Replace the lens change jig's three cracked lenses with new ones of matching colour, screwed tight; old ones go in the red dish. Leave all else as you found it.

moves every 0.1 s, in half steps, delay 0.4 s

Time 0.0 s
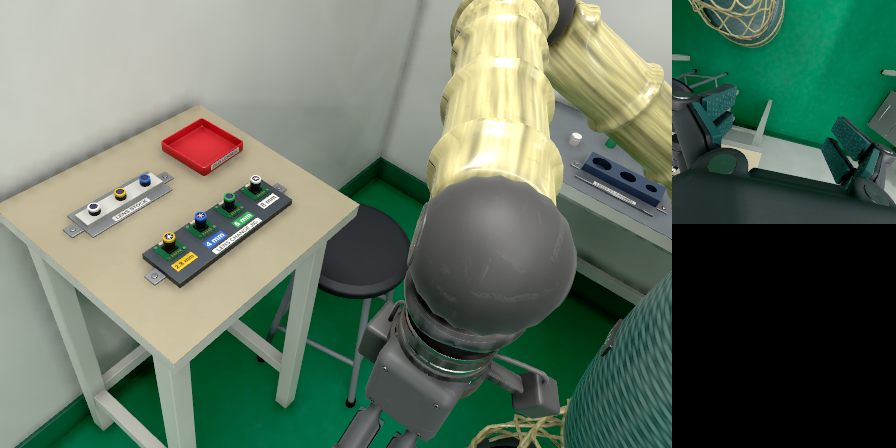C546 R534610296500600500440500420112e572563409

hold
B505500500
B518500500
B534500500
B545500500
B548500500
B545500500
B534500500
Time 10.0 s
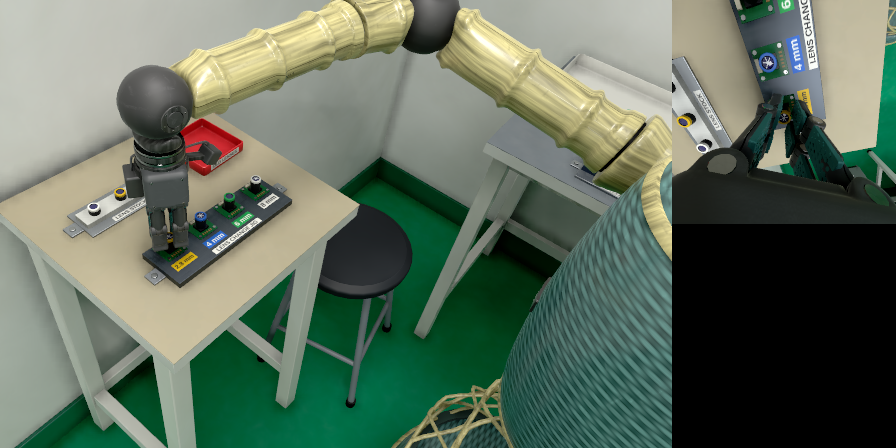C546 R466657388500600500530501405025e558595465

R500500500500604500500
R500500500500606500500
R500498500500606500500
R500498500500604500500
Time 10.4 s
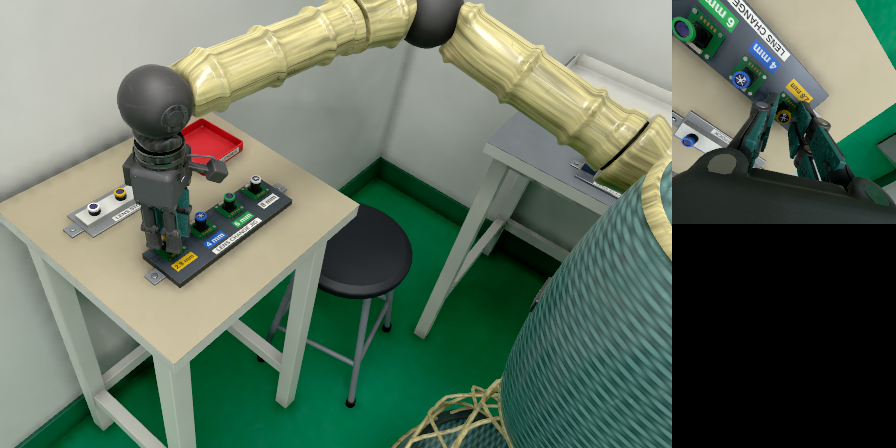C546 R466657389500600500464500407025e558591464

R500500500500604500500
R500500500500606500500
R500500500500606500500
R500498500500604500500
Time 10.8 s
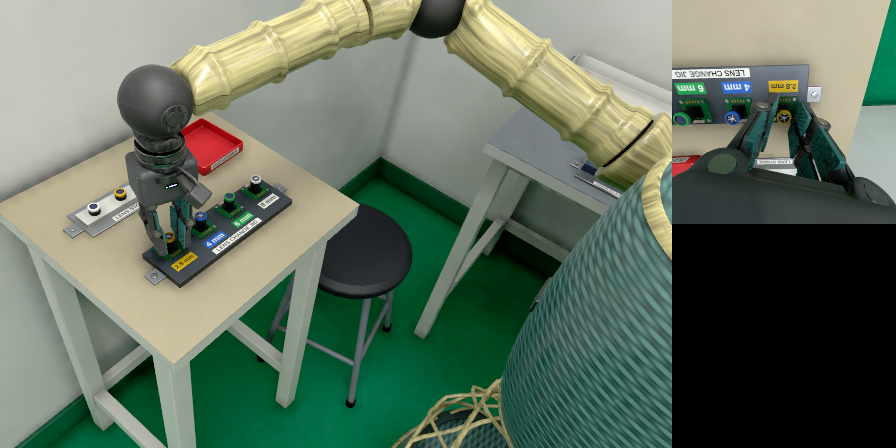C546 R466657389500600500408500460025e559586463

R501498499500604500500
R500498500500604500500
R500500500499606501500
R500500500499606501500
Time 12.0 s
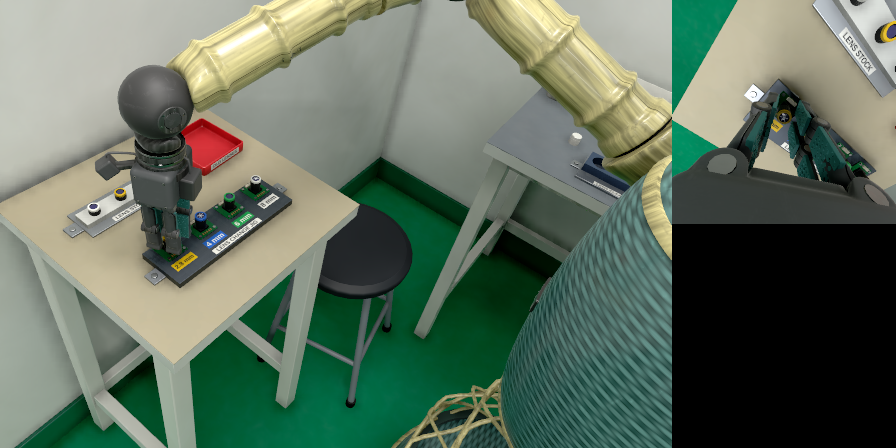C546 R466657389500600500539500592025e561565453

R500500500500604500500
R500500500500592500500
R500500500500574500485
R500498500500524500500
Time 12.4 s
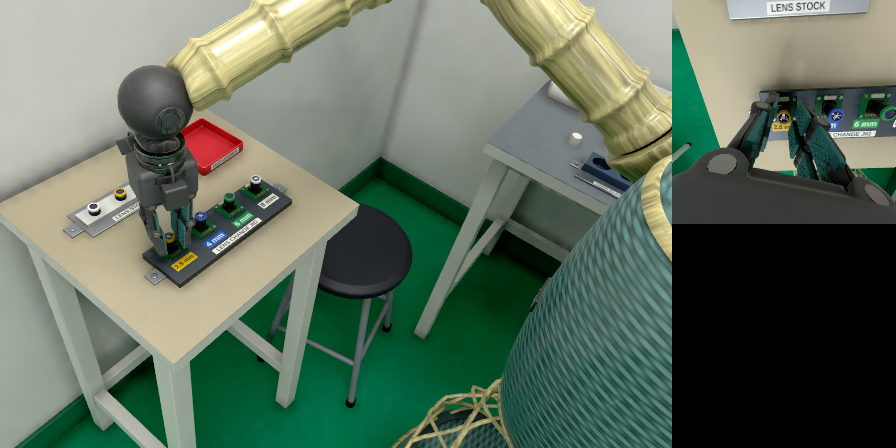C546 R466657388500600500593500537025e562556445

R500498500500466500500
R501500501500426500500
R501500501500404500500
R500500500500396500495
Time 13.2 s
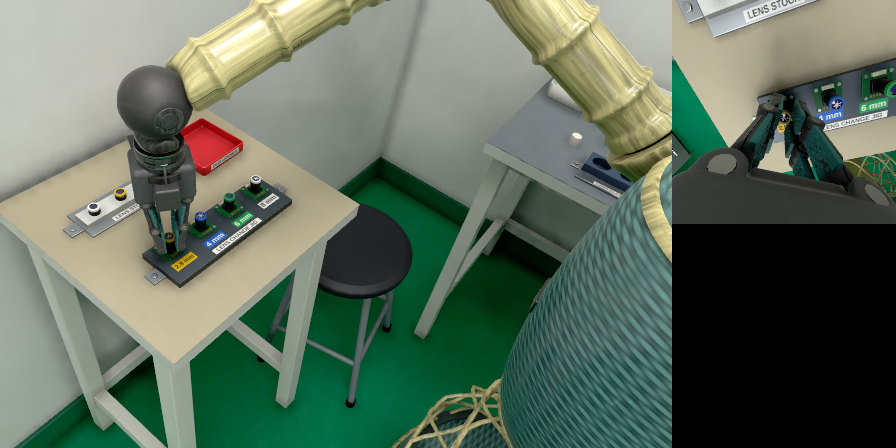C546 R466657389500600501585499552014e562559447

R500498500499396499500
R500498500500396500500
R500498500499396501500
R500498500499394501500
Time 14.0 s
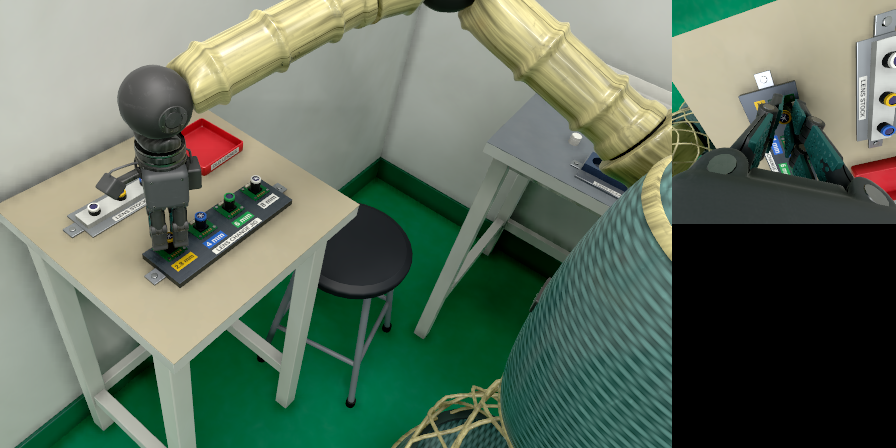C546 R466657389500600500439500579014e560575459

R500498500500396500500
R500498500500396500500
R500498500500396500500
R500498500500396500500
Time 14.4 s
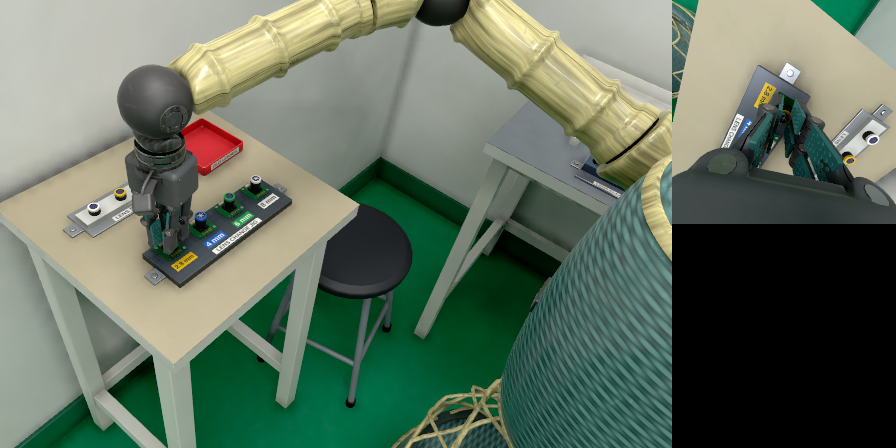C546 R466657389500600500401500511014e559582462

R501498499500394500500
R501498499500394500500
R501498499500396500500
R500498500500394500500
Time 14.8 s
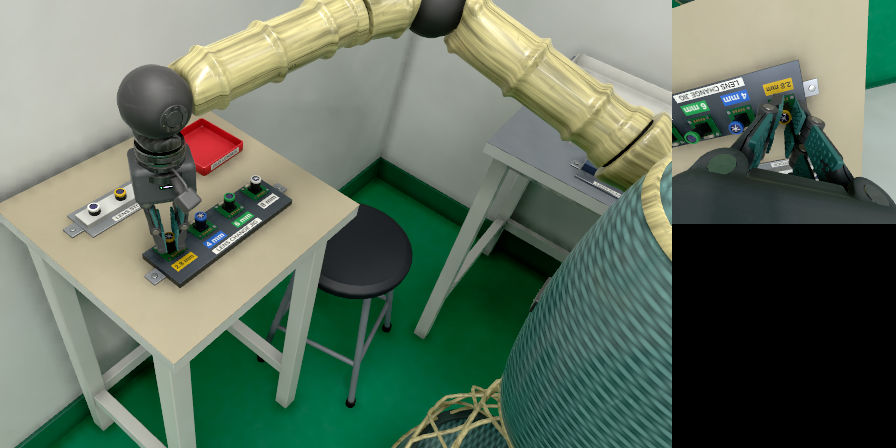C546 R465657389500600500422500438014e558588464

R500498500500396500500
R500498500500408500500
R501498499500424500500
R501498499500452500500
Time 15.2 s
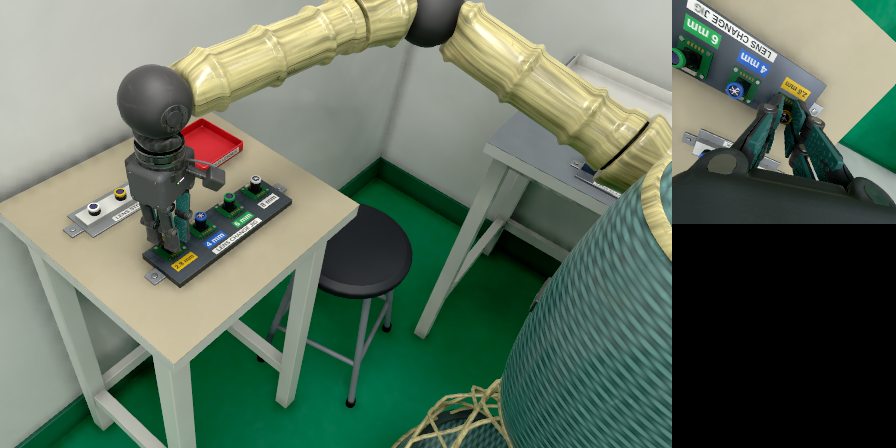C546 R465657389500600500480500402014e558593465

hold
hold
R500498500500528500510
R500498500500560500500
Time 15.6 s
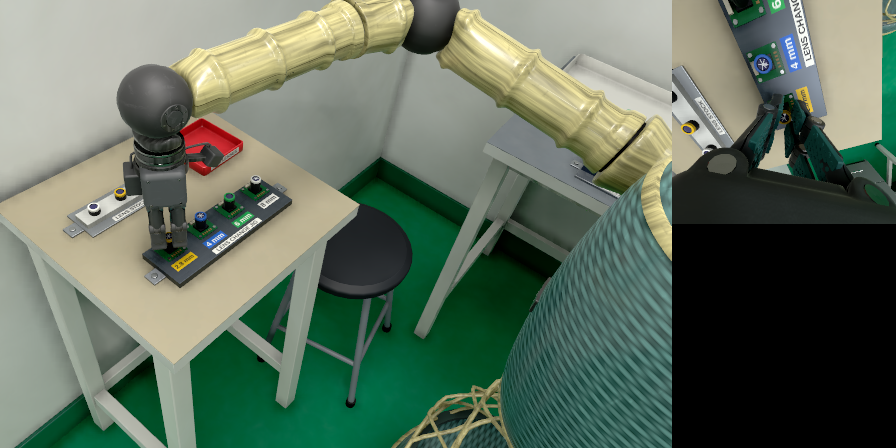C546 R465657389500600500535500406014e558596465

R500498500500584500500
R501498499500598500500
R501498499500602500500
R500500500500604500500
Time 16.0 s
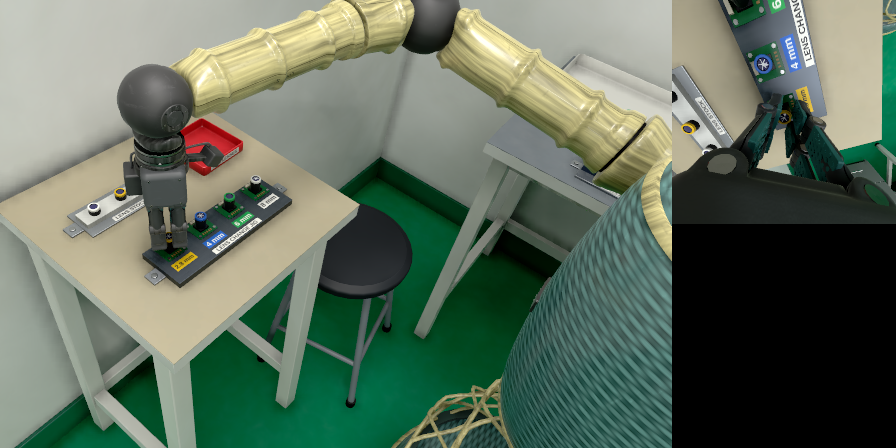C546 R465656389500600500515500401024e558595465

R500500500500606500500
R500500500499606499500
R500498500500606500500
R500500500500606500500
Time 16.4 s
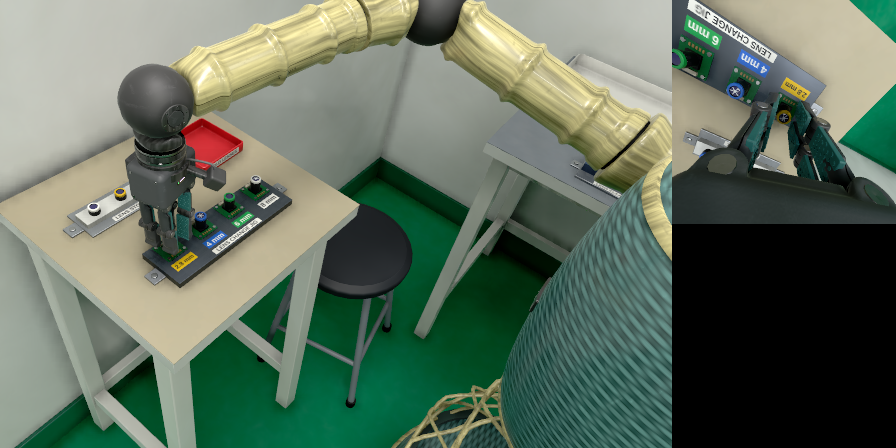C546 R465656389500600500443500418024e558590464

R500498500500604500500
R500500500500604500500
R500498500500606500500
R501500499499606501500
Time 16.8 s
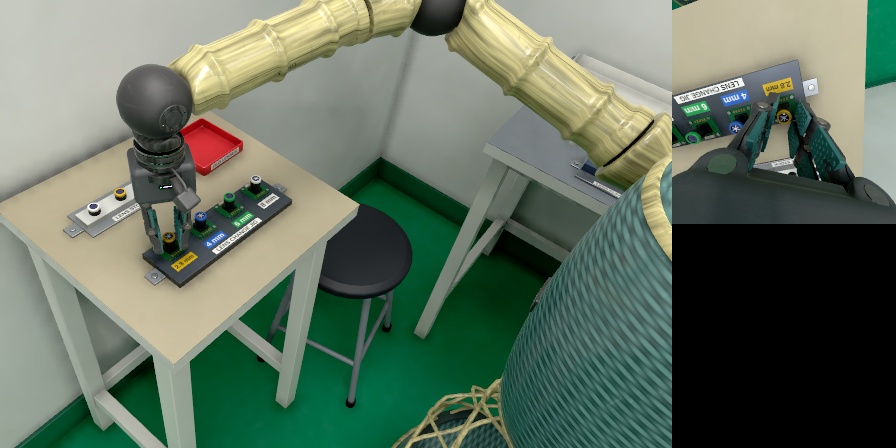C546 R465656389500600501401500483024e559584462

R500500500499604501500
R501500501500604500500
R500498500500604500500
R500498497500604500500
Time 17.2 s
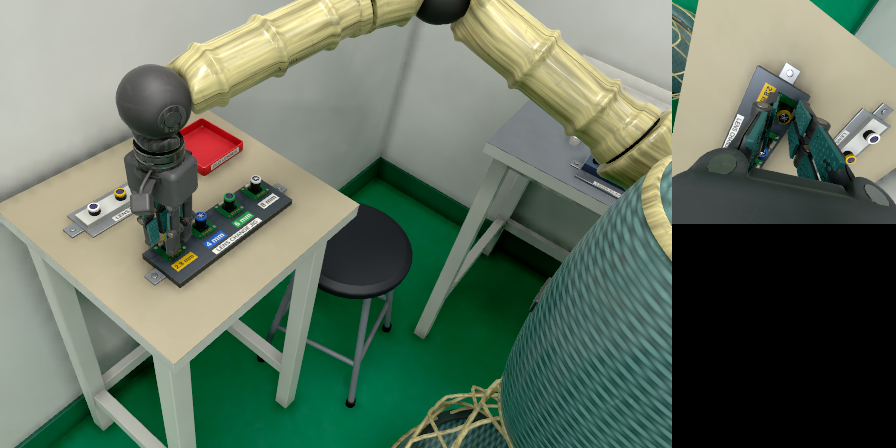C546 R465656389500600500419500559024e560578460

R501500499500604500500
R500500500500606500500
R501498501500606500500
R500498500500604500500
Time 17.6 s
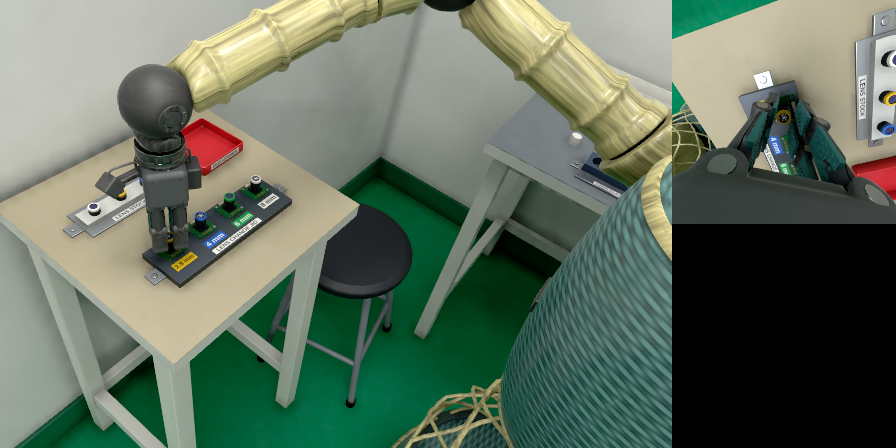C546 R466657389500600500484500599024e560571456

R500500500500604500500
R500500500500604500500
R500498500500606500500
R501498499500602500500
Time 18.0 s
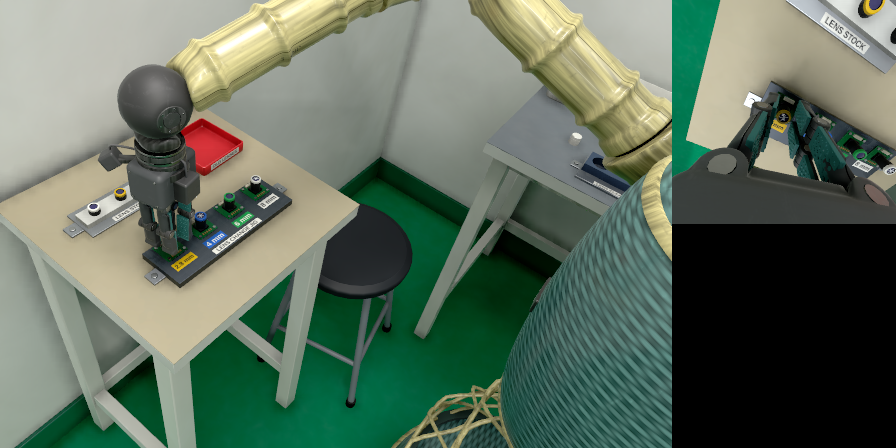C546 R466657389500600500559500580024e561563451

R500500500500590500500e507462462
R500500500500568500486
R500500500500512500500
R500500500500456500500
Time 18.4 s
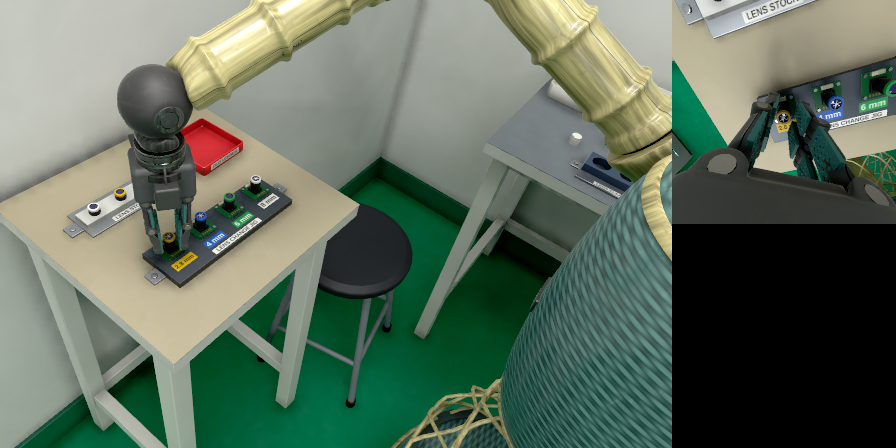C546 R466657389500600500599500515024e562555444

R500500500500420500500
R500500500500402500500
R500500500500394500495
R500498500499394501500
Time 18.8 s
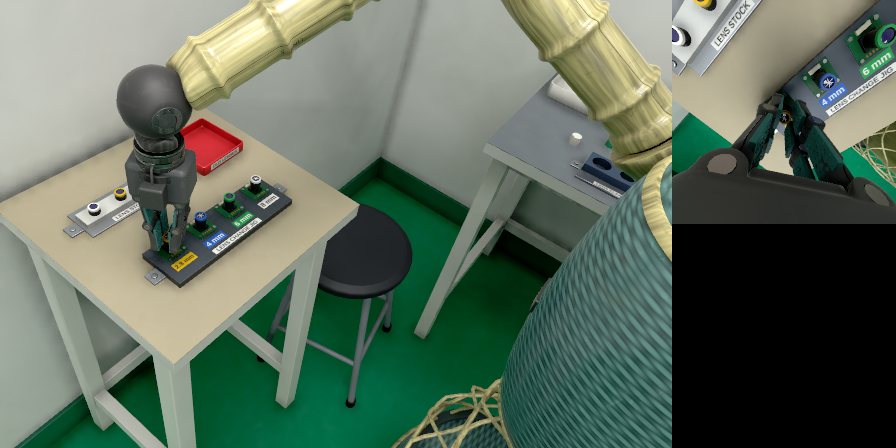C546 R466657389500600500600500502014e563553442

R500498500499394501500
R500498500500394500500
R500498500500394500500
R500498500500396500500
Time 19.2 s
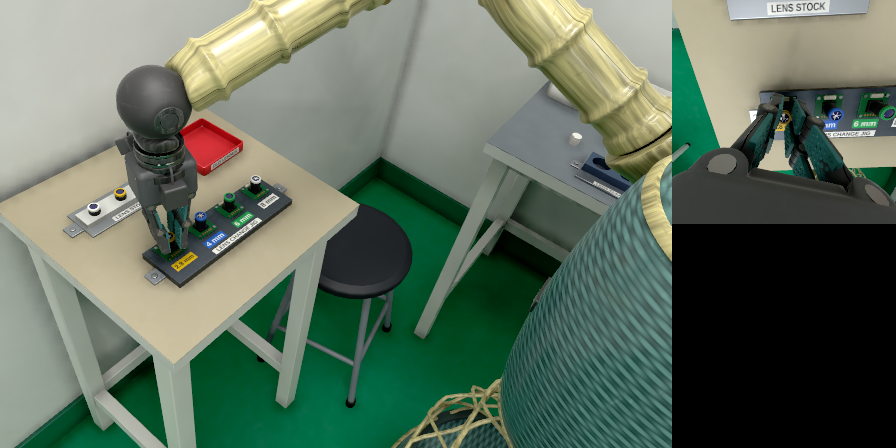C546 R466657389500600501571500570014e562562450

R500498500499396499500
R500498500499396499500
R500498500500394500500
R500498500500394500500
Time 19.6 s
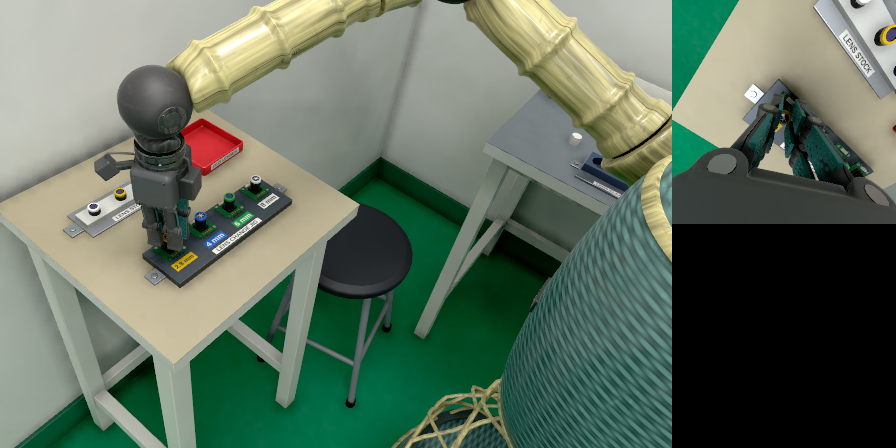C546 R466657389500600501499499600014e560571456

R500498500500396500500
R500498500500396500500
R500498500500394500500
R500498500500394500500
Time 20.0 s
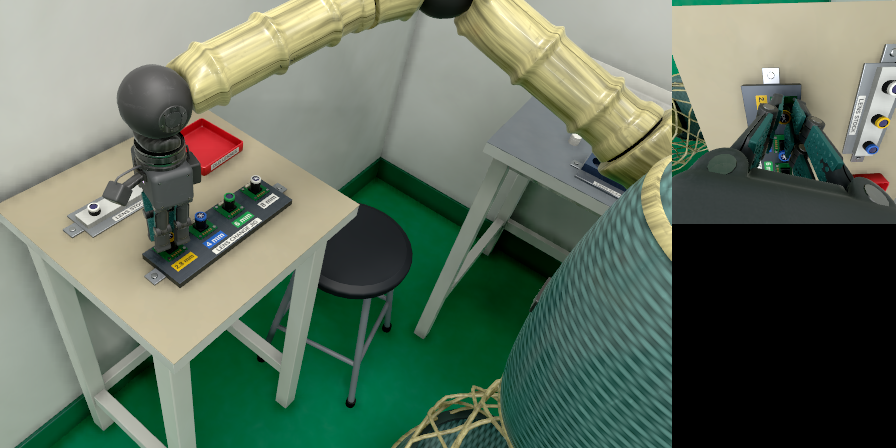C546 R465657389500600501428500569014e560579460

R500498500500396500500
R500498500500396500500
R500498500500394500500
R500498500500396500500
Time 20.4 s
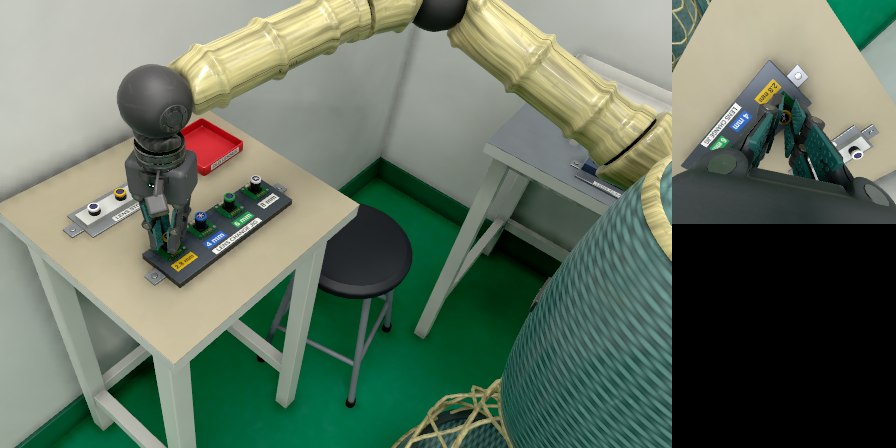C546 R466657389500600500400500497014e559585463

R500498500501396501500
R500498500501396501500
R500498500500394500500
R500498500500396500500
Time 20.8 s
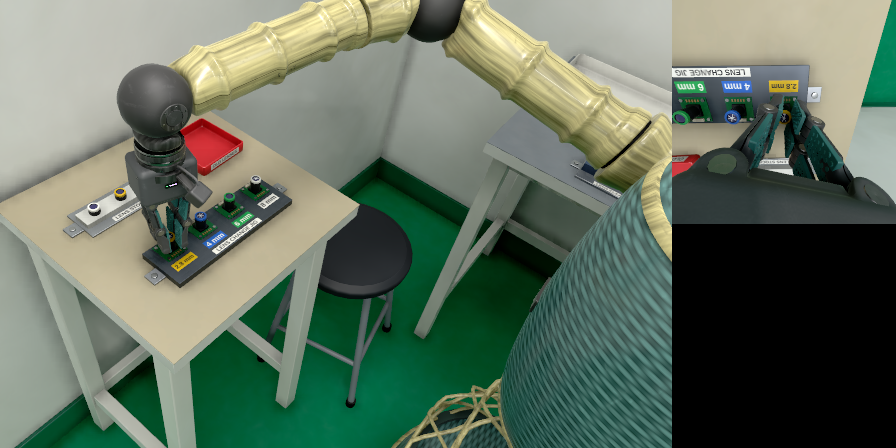C546 R465657389500600500431500427014e558591464

R500498500501410501500
R500498500501430501500
R500498500500460500500
R500498500500486500500
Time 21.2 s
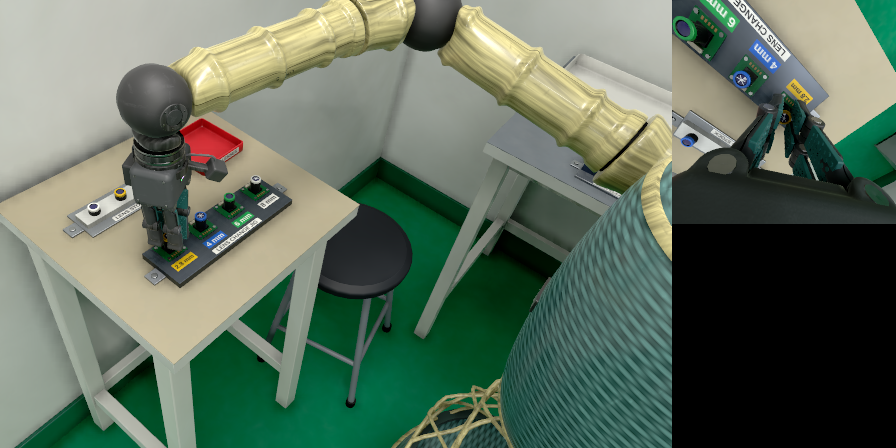C546 R465657389501600500503500400014e558595465

hold
hold
R500498500501530501510
R501498499501560501500
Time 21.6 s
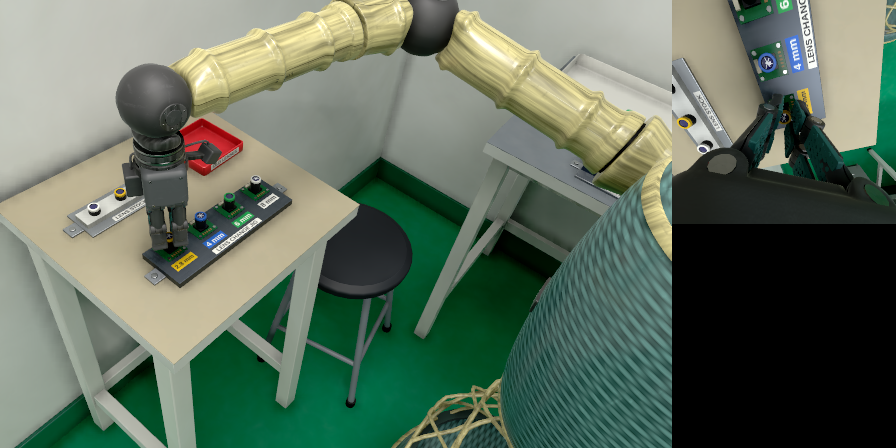C546 R465657389501600500536500407014e557597465

R501498499500584500500
R500498500500598500500
R500498500500604500500
R501500499500604500500
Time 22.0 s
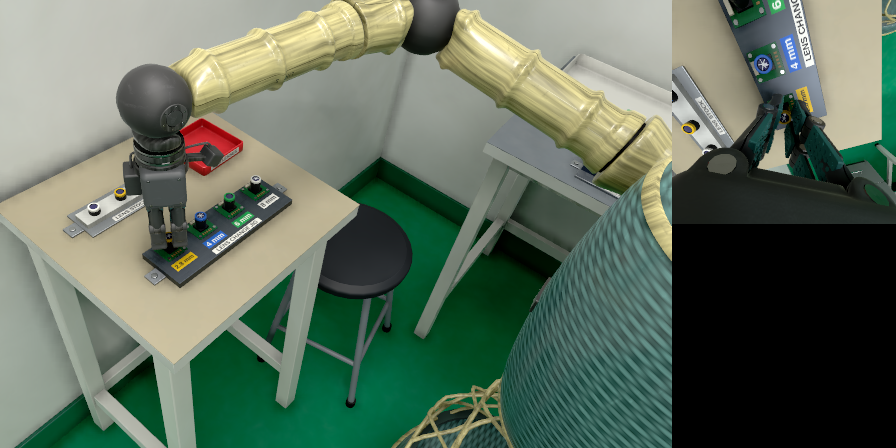C546 R466656389500600501515501401024e558595465

R501500499500606500500
R500500500500604500500
R500500500500606500500
R500500500499606501500
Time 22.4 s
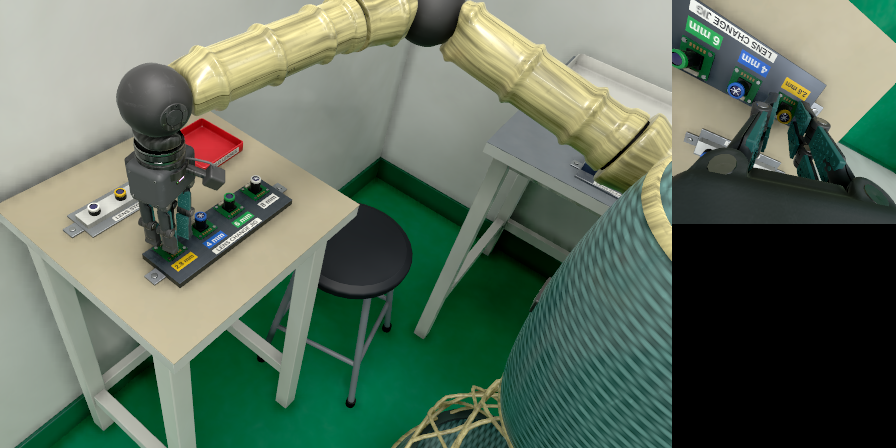C546 R466656389500600500443501418024e558590464

R500498500499604501500
R500498500500604500500
R500500500500604500500
R500500500500604500500
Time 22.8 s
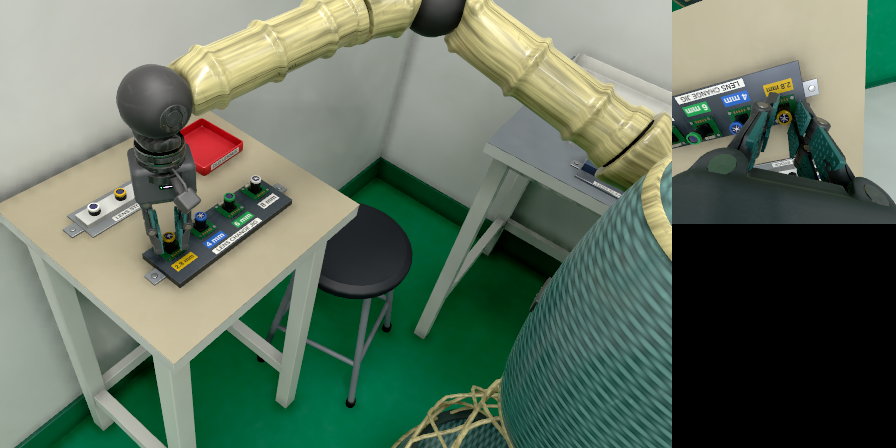C546 R466656389500600500401500483024e559585463

R500498500500606500500
R500498500500606500500
R500500497500604500500
R501500499500606500500
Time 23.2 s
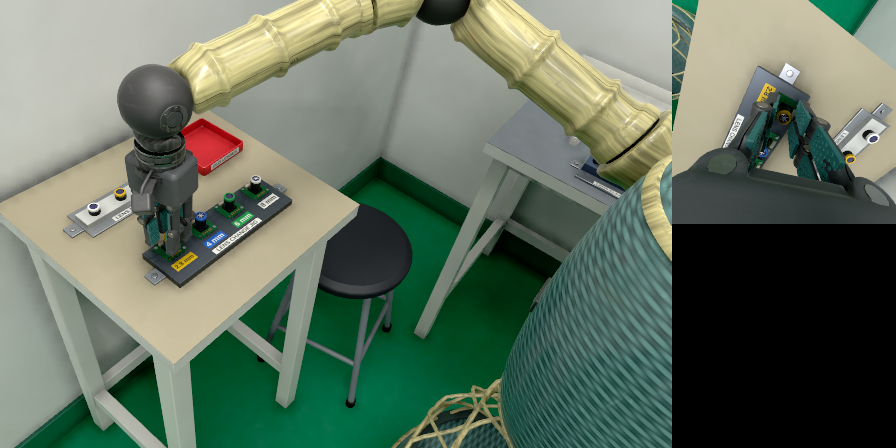C546 R466657389500600500419500558024e560579460

R500500500499606501500
R500498500500604500500
R501498501500606500500
R500498500500606500500
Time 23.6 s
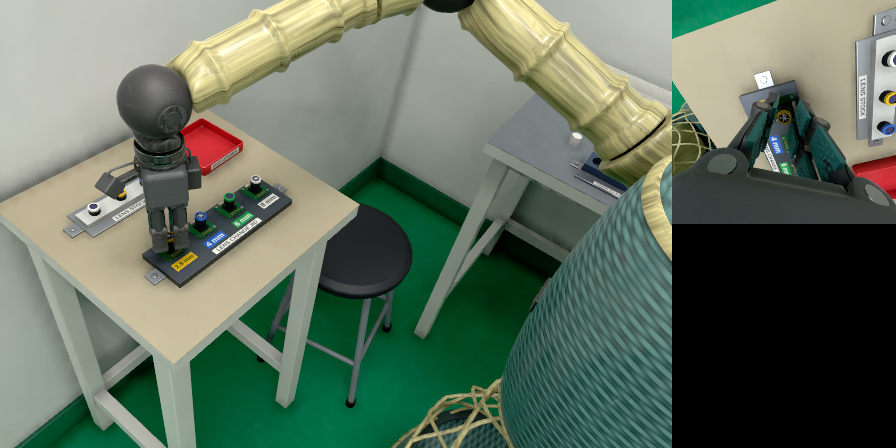C546 R466657388500600501485500599024e560572456

R501500499500604500500
R500500500500604500500
R500500500500604500500
R500498500500602500500
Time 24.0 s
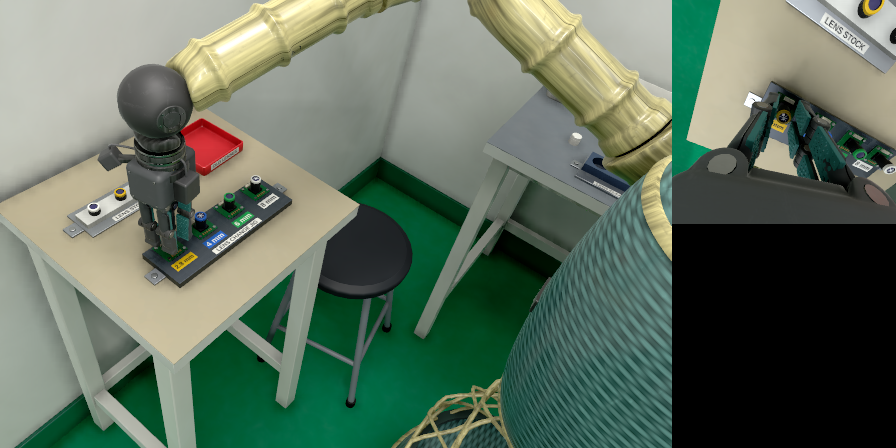C546 R466656389500600500560500580024e561564451

R500500500500590500500
R500498500500568500486
R501500499500512500500
R500500500500456500500
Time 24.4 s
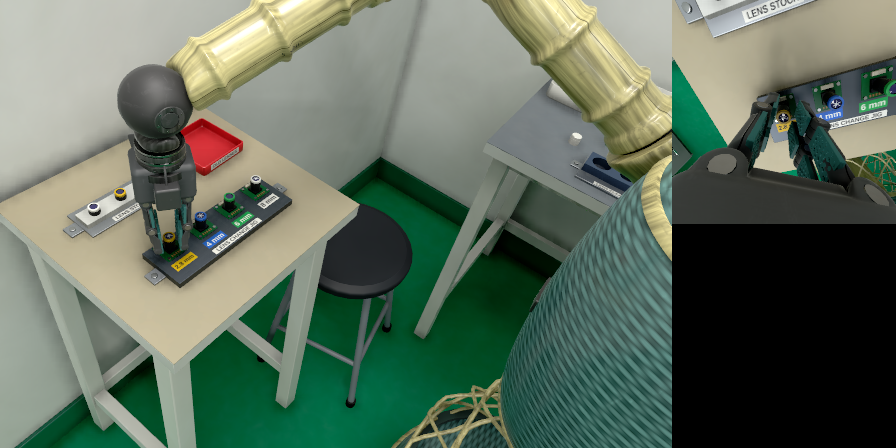C546 R466657389500600500599500515024e562556444

R500500500500420500500
R500500500500402500500
R500500500500394500495
R501500499499394501500
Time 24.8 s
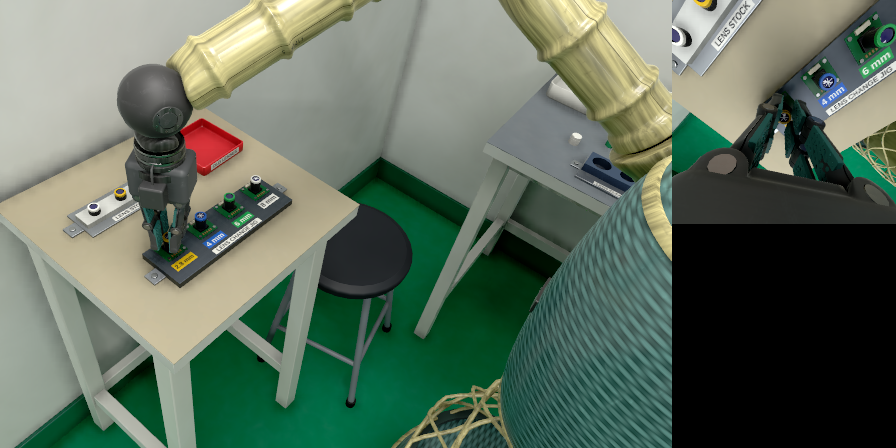C546 R466656389500600500600500502014e563554443

R501500499499394501500
R501500499500394500500
R500500500500394500500e495536523
R500500500499394499500
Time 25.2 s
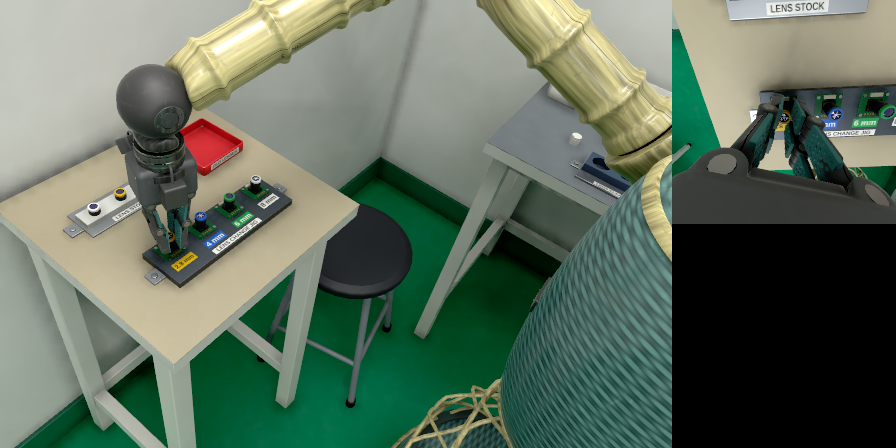C546 R466656389500600501564500577014e562563451

R500500500500394500500
R501498499500394500500
R501498499500394500500
R500498500499394499500
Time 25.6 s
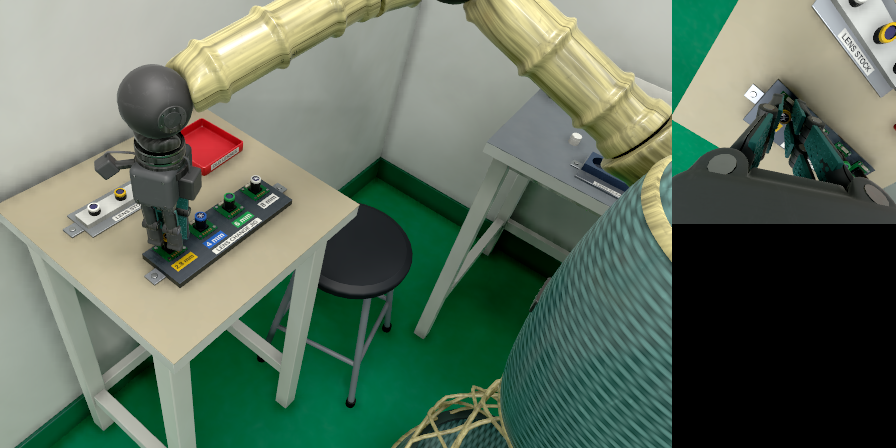C546 R466656389500600501500499600014e560571456

R500498500499394499500
R501498499500394500500
R501498499500396500500
R501498499500396500500
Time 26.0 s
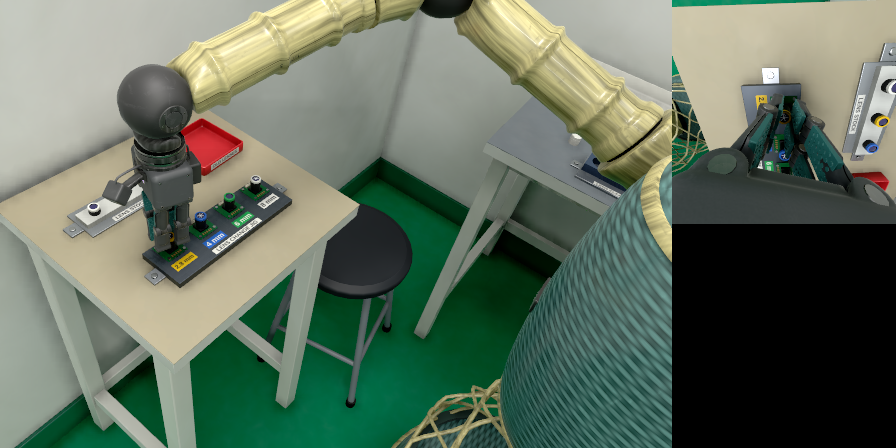C546 R466656389500600501429500570014e560579460

R500498500500394500500
R500498500500394500500
R500498500500394500500
R501498499500396500500
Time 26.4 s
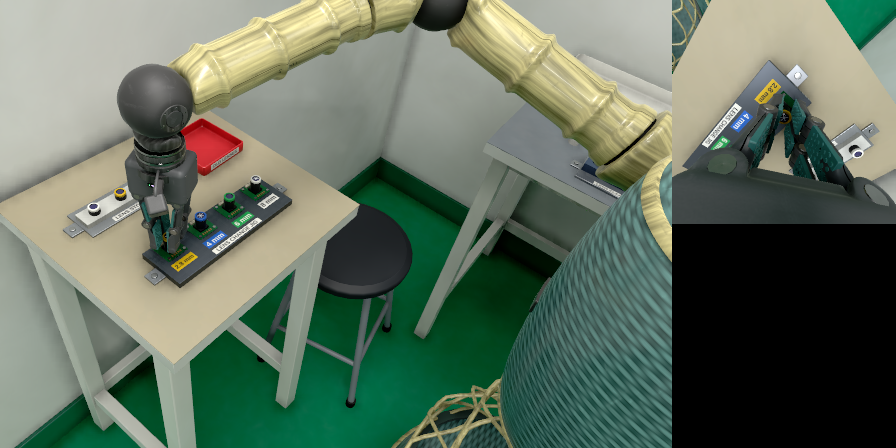C546 R466656389500600501400500498014e559585463

R501498499500396500500
R501498499500394500500
R501498499500394500500
R501498499500398500500
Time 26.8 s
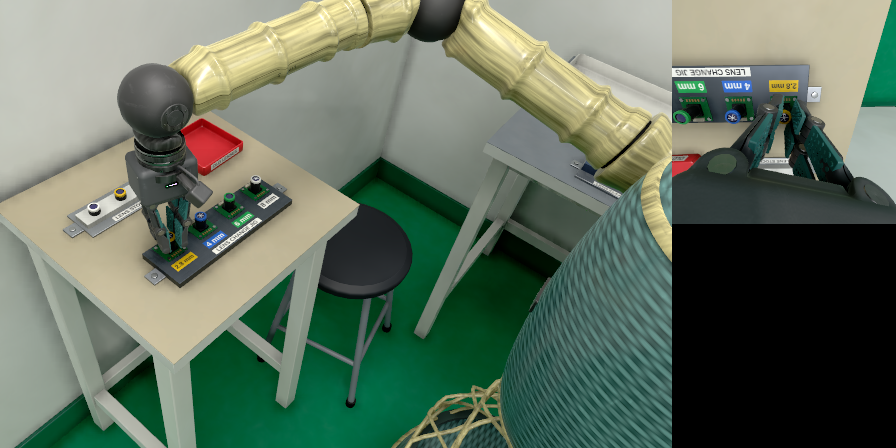C546 R465656389500600500431500428014e558590464

R501498499500410500500
R500498500500428500500
R500498500500458500500
hold
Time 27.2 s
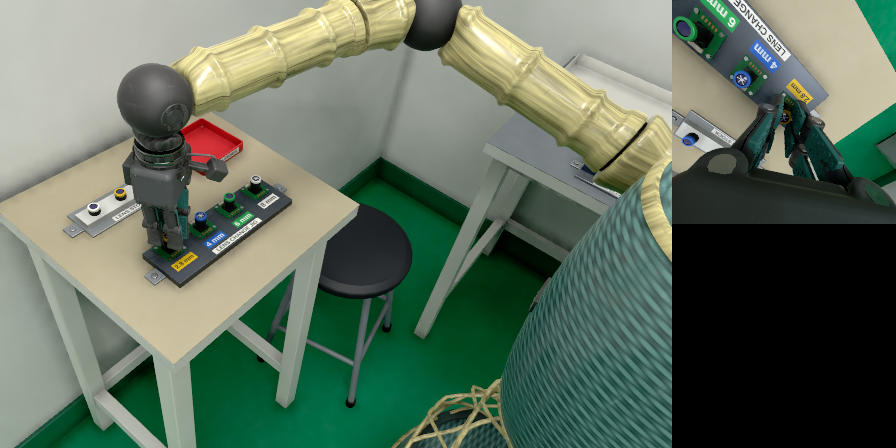C546 R465656389500600500511500401014e558595465

hold
hold
R501498499501530501510
R501498499501560501500
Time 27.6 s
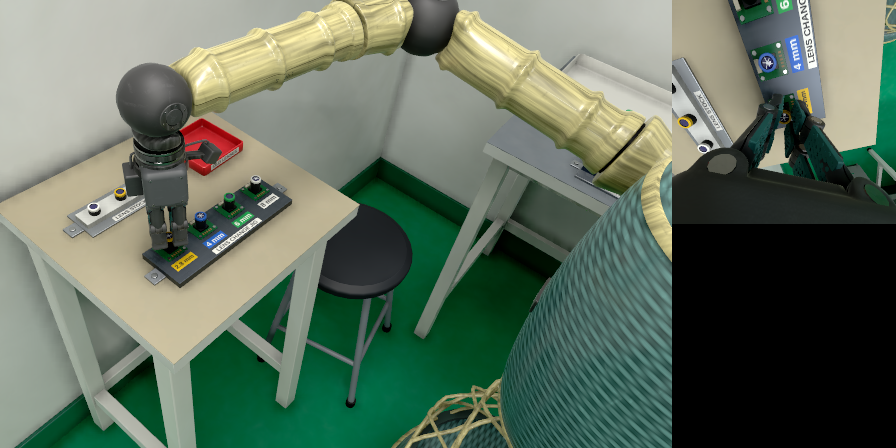C546 R465656389500600500536500407014e558597465

R501500499500582500500
R500500500500596500500
R500498500500604500500
R500498500500606500500
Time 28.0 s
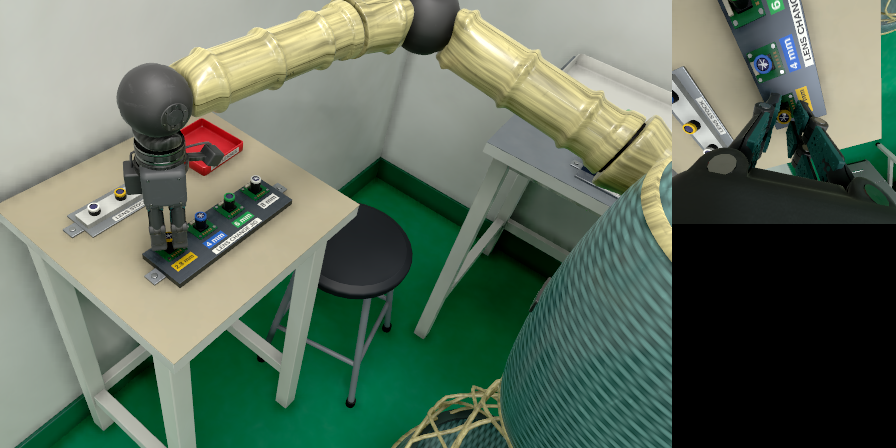C546 R466656389500600501515501401024e558595465

R500500500500606500500
R500500500499604501500
R500500500499604501500
R500498500499606499500
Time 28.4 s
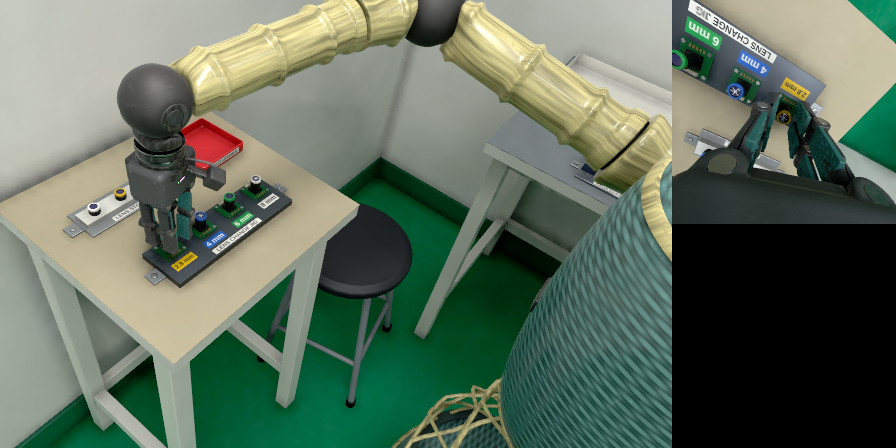C546 R466656389500600501443501418024e558590464

R500498500499606499500
R500500500500606500500e503480494
R500500500500604500500
R500500500500604500500
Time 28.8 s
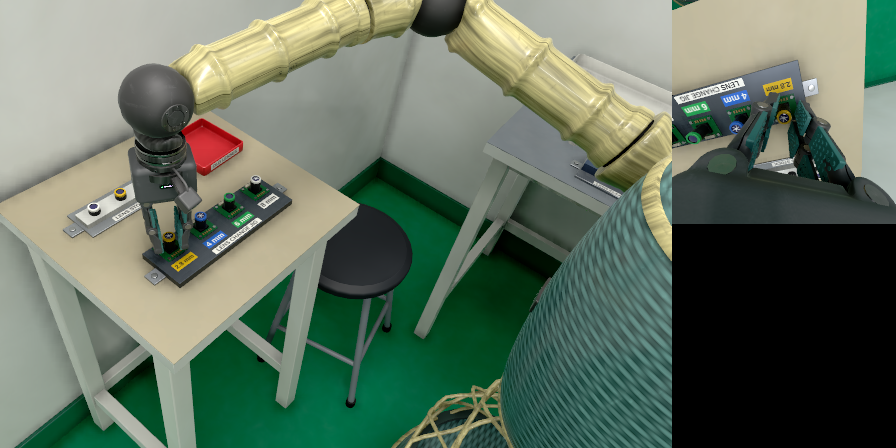C546 R466656389500600500401500483024e559585463

R501500499500604500500
R501498499500606500500
R500498500500606500500
R500500500500604500500
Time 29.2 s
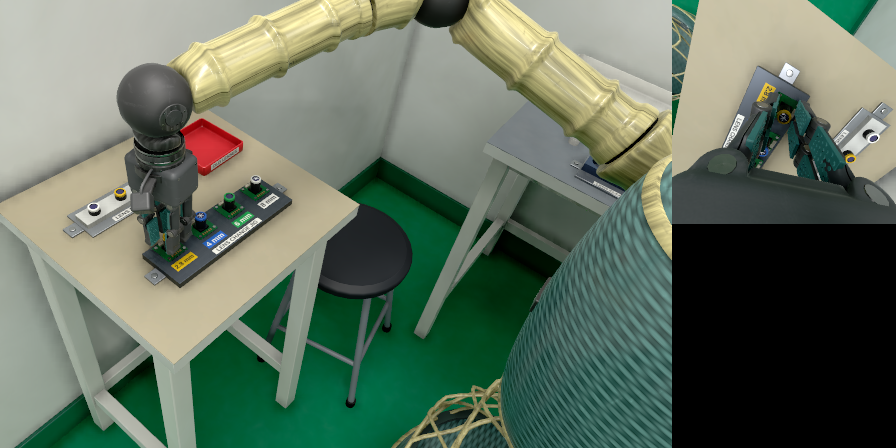C546 R465656389500600500419500558024e559580461

R500500500500604500500
R500500500500606500500
R500498500500606500500
R500498500500604500500
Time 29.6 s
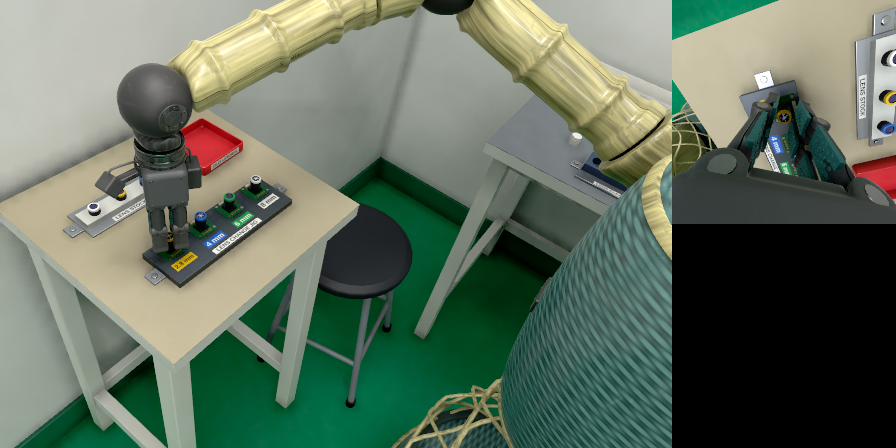C546 R466656389500600500494500600024e560573457

R501500499500604500500
R501500499500604500500
R500500500500604500500e508456463
R500498500500602500500
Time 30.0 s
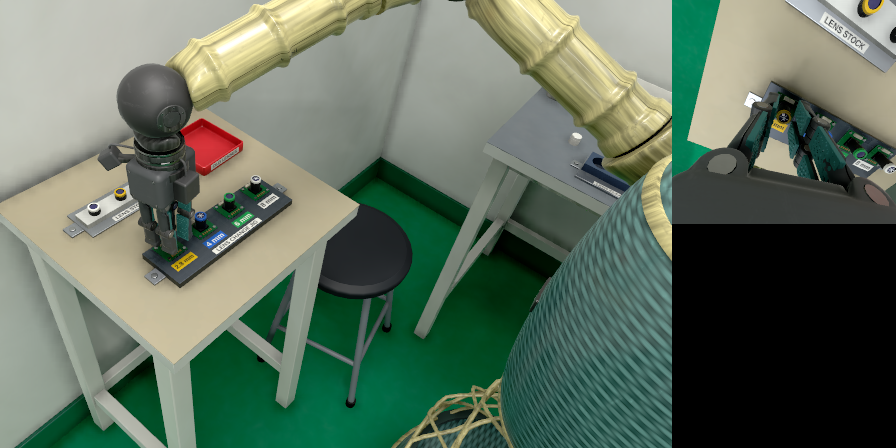C546 R466656389500600500560500580024e561565453

R500498500500590500500
R500498500500566500486
R500500500500512500500
R500500500500456500500
